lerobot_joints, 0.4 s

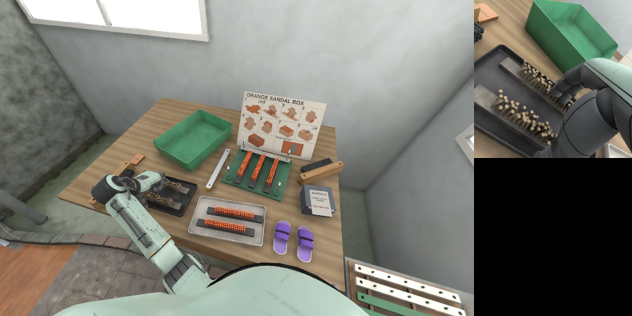R joints -77 26 92 -35 -99 54, 318 561 72, 2 -1 -100, 98 20 2, 102, tips 20 -5 149, 31 117 150, 8 115 150, -14 49 79. Torso joints 605. Base. Head 28 48. Camera 100 38 784, 59 31 -74, 47 -88 0
{"j1.pos": -77.3, "j2.pos": 26.0, "j3.pos": 92.2, "j4.pos": -35.0, "j5.pos": -99.0, "j6.pos": 53.9, "grip.pos": 88, "thumb_x.pos": 19.7, "thumb_y.pos": -5.0, "thumb_z.pos": 148.8, "index_x.pos": 30.6, "index_y.pos": 116.8, "index_z.pos": 150.1, "middle_x.pos": 8.2, "middle_y.pos": 115.1, "middle_z.pos": 149.6, "ring_x.pos": -13.9, "ring_y.pos": 48.5, "ring_z.pos": 79.2, "t1.pos": 605.1, "forward.pos": 0.0, "left.pos": 0.0, "turn_left.pos": 0.0, "pan.pos": 27.9, "tilt.pos": 47.9}

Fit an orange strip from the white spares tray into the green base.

{"j1.pos": -75.5, "j2.pos": 20.8, "j3.pos": 102.9, "j4.pos": -35.2, "j5.pos": -102.9, "j6.pos": 47.8, "grip.pos": 60, "thumb_x.pos": 19.6, "thumb_y.pos": 12.8, "thumb_z.pos": 148.6, "index_x.pos": 30.5, "index_y.pos": 99.0, "index_z.pos": 150.1, "middle_x.pos": 8.2, "middle_y.pos": 97.4, "middle_z.pos": 149.6, "ring_x.pos": -13.9, "ring_y.pos": 48.6, "ring_z.pos": 78.7, "t1.pos": 605.0, "forward.pos": -0.1, "left.pos": 0.0, "turn_left.pos": 0.0, "pan.pos": 27.9, "tilt.pos": 47.9}
